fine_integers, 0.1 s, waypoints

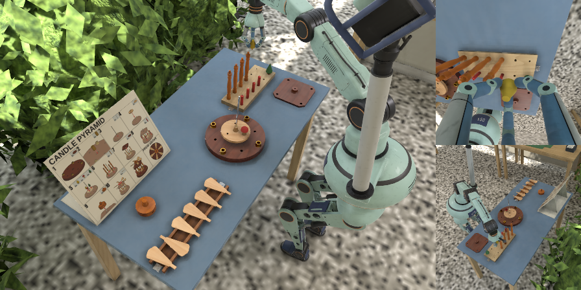R 567 -262 199, -8 14 -99, -49 -87 -8, 26, tips 0 -21 146, 18 10 146, -18 11 146. Base. Camera -79 1065 1186, 34 -55 -76, -84 -54 1
56658,-26176,19888,-29227,7631,1684,2580,0,-2079,14608,1802,1030,14649,-1832,1056,14597,0,0,0

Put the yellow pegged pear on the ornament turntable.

54879,-13917,26016,-29968,4878,1925,1117,0,-880,14008,206,44,13751,-345,262,13783,30,-5,0
